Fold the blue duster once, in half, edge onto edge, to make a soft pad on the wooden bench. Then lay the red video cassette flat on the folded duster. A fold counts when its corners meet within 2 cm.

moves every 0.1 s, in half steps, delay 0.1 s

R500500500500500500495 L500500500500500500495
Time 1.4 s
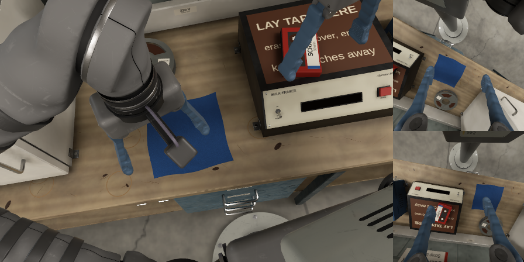C565 R541597327500600500411500454124e619559342 L475606293500600500411500454124e404573262

R496508499498506500500 L496508503500496500500
R487522496496514501487 L492520503500490498486
R479540493494524503500 L485538508500482498500
R471556492494534503491 L479552511497474496482
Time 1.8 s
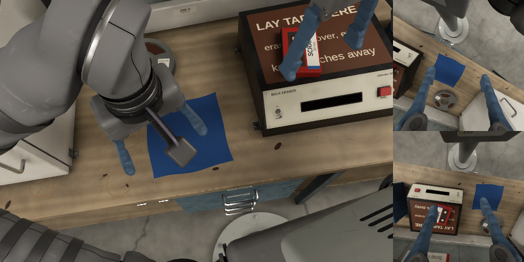C565 R540599326500600499409499458111e619560343 L475608293501600500413501451111e404574261

R466566491493540505500 L477562511497470496500
R462570489493544505492 L477564511497468496492
R460570489491544505500 L475566512499468496500
R462568489491544505492 L476564514500466498491
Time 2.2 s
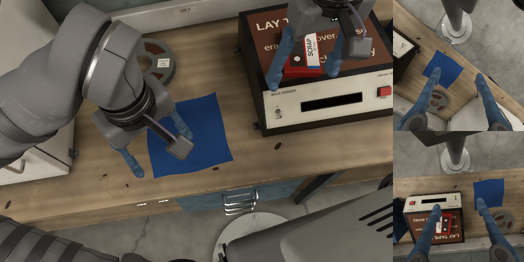C565 R535609325497600496403496477094e615568348 L471617295503600499421501438093e400581259

R462570489491544505500 L476564514497466496500
R462570489491544505492 L476564514497468496491
R462570489490544503500 L476566514499468496500
R462568489490544503492 L475566512500468498492
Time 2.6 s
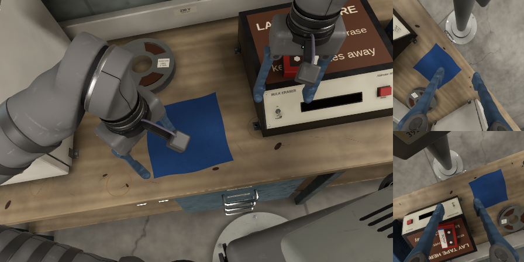C565 R528623323492599491401493507078e610577354 L467630297505600498437502423075e397589256

R462568491491544505500 L476564514500468498500
R462570491493544505492 L476564514497468496491
R462570489491544505500 L476564514497468496500
R462570489491544505491 L475564512499466496491
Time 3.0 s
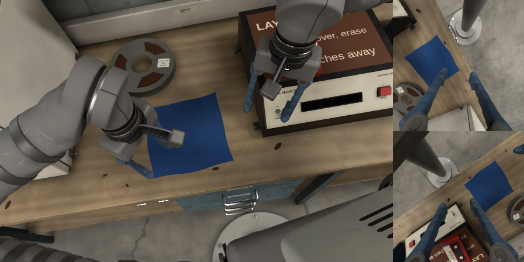C565 R522633321488599489405492530062e606587357 L463640299507600499451502413058e394596252

R462568491491544505500e480568515 L475564512500468498500
R464568491493544505492e478568513 L476566514499468496492
R462570489493544505500 L476566514499468496500
R462570489493544505492 L476564514499466496491
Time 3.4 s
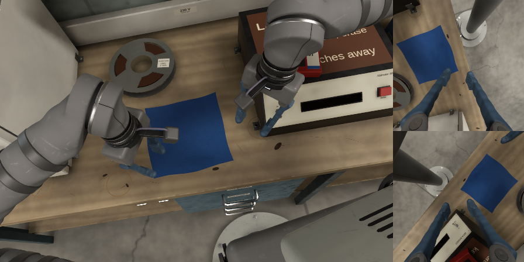C565 R515646319482598488418492557045e603598360 L458652302510600499471502404041e392603247

R464570491491544505500 L477564511500466498500
R464570491491544505492 L479566511498468498492
R467570493491544505500 L481566511499468496500
R469570492493544505494 L483566508499468496500
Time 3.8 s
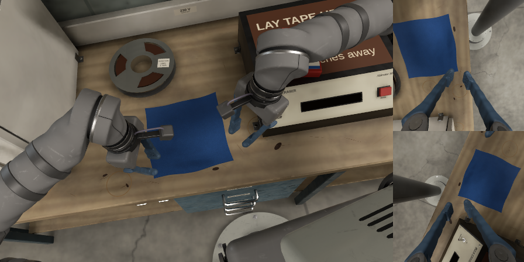C565 R509658317476596488436493576029e599609361 L455664304512599500490501401024e391608242

R471574494493542505500 L485570508499470496500
R475578493493542505500 L489574506500474498500
R479588495491542505500 L491578505500478498500
R483596494492542503500 L492580503500478498500
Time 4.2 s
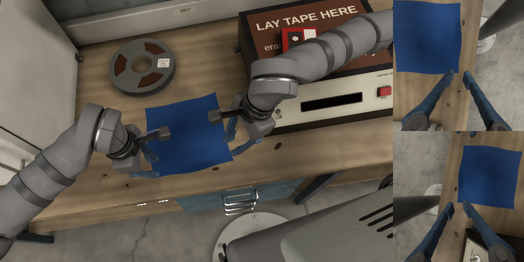C565 R504671316471595490457496590023e597621361 L452676305514599502507501400024e391613239

R488594498492538503500 L494572503500480498500
R492580499494530503500e508572483 L496558503500484498500
R496554501496520503500 L498538500500490500500
R500528500 L500520500
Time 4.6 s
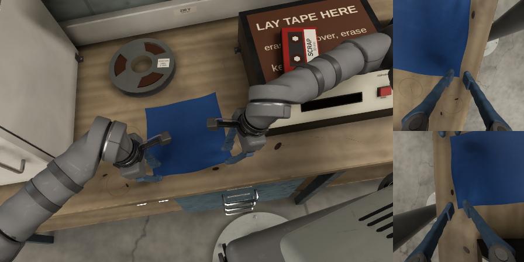C565 R502685316467594492476500597023e597634358 L451687306515599503518500402024e391617238

hold
hold
hold
R496508501 L498508500
R494518501 L496516499
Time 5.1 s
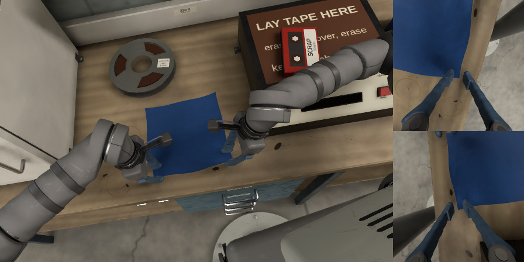C565 R502689316467594493480500598023e598637357 L451689306514599503520500402024e391618238

R494526499 L496524499
R498524498 L498524498
R500520498 L500520500
R500514500 L500514500
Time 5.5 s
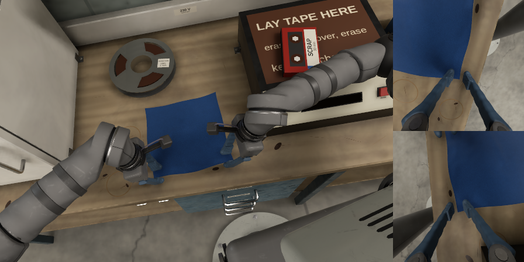C565 R501692316467594493480500598023e597639357 L451693306514599503519500402024e391619237

hold
L500504500
hold
hold
R500506500 L500506500
R500508500 L500508500
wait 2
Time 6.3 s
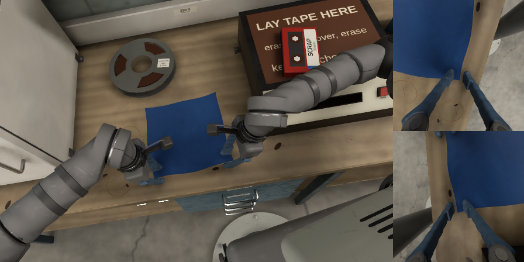C565 R501693316466594493480500598023e598640356 L451694306514599503520501402024e391619237

R500508500498502500477 L500508500498500498476
hold
R500506500 L500506500
hold
hold
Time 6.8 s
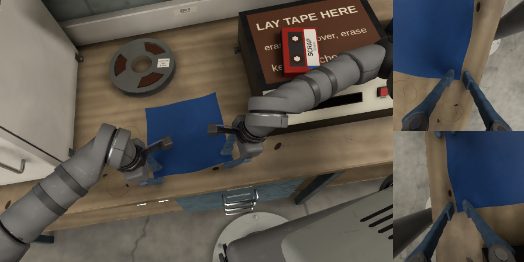C565 R501693316466594494481500598023e598640356 L451694306514599503520500402022e391619237

L500502498500500500500
hold
R502504500
L500504500
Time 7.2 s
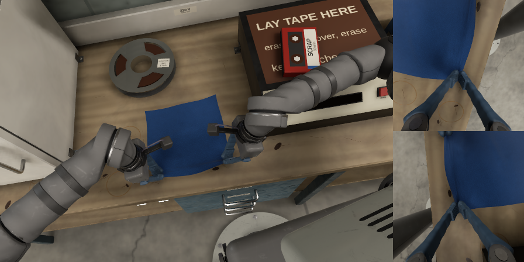C565 R501694316466594493481500598000e598640356 L451694306515599503519500402001e391619237

R502506500
L500506500
hold
L500504498
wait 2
R499490506 L499490506
R498474516 L496472515
R494452529 L494450529
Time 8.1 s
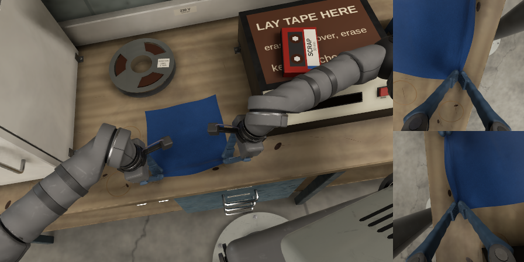C565 R501693316466594493481500598000e598640356 L450694306515599503520500402001e391619238

R493438539 L493436539
R491432548 L493432548
R489436554 L489436554
R488440560 L488440560
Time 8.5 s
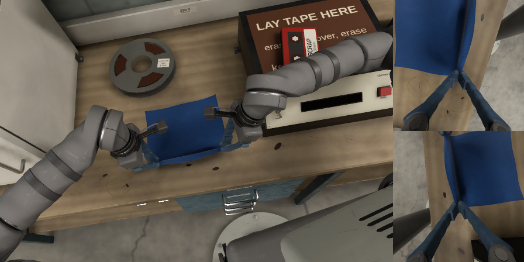C565 R499683323466594493481500598000e598634358 L449683313515599503520500402001e391617242

R487448566 L487446566
R488454572 L488454572
R488462572 L488460572
R489468564 L489470564500500498500
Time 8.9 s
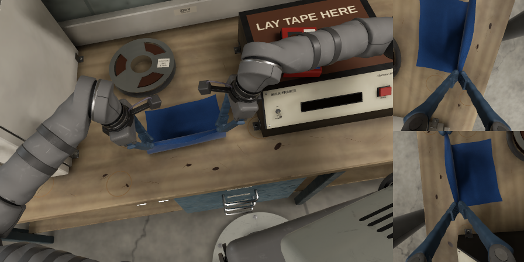C565 R498675333466594493481501598000e599627360 L447675323515599503520500402001e393614250

R491478550 L491478550
R494488529 L494488529
R496494515
hold
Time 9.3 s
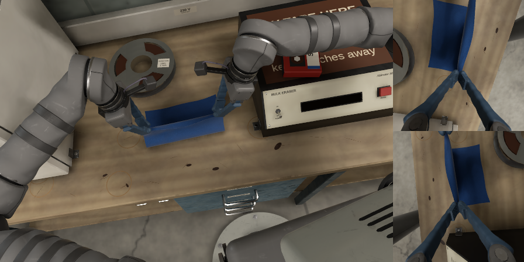C565 R496671342466594493481501598000e599623360 L446671332516599502520499402001e394613258

L500500500
hold
hold
hold
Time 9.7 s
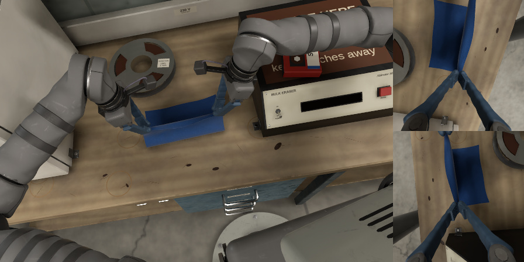C565 R496670343466594493481500598000e599623360 L445671332516599503520499402001e394613258

hold
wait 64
R496508517 L496508517
R493516535 L493516535
R488528558 L488528558500498500500
